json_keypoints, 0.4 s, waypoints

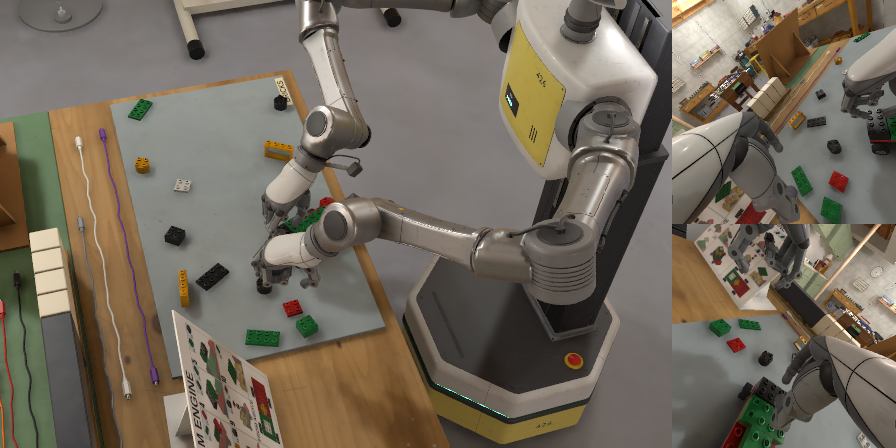R 641 58 87, 3 1 -100, 91 41 3, 8, tips 17 33 122, 18 68 124, 7 47 79, -11 43 71. L 692 234 162, 0 -1 -100, -90 43 0, 34, tips 14 -16 126, 17 -86 127, 7 -47 80, -11 -44 71. Base. Camera 951 1218 1518, -22 -61 -76, -96 29 4
{"right": {"points": [638.2, 56.8, 207.3, 628.5, 52.0, 87.0, 654.4, 63.7, 87.8], "thumb": [16.8, 33.1, 122.4], "index": [18.1, 68.1, 124.2], "middle": [7.1, 47.3, 79.2], "ring": [-10.6, 43.4, 71.3]}, "left": {"points": [691.8, 235.2, 282.2, 667.6, 246.1, 162.1, 716.6, 222.9, 162.4], "thumb": [13.6, -15.8, 125.8], "index": [16.6, -85.6, 126.6], "middle": [7.1, -46.7, 80.0], "ring": [-10.8, -43.7, 71.2]}, "base": [0.0, 0.0, 0.000]}

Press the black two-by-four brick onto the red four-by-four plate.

{"right": {"points": [641.1, 55.9, 204.5, 636.2, 49.3, 84.3, 649.4, 64.3, 84.6], "thumb": [17.2, 39.0, 121.5], "index": [18.9, 61.6, 123.2], "middle": [7.1, 47.5, 79.9], "ring": [-10.6, 43.5, 71.7]}, "left": {"points": [691.8, 235.1, 282.1, 667.6, 245.9, 162.0, 716.4, 222.8, 162.2], "thumb": [13.5, -15.4, 125.5], "middle": [7.1, -46.8, 80.1], "ring": [-10.8, -43.9, 71.0]}}
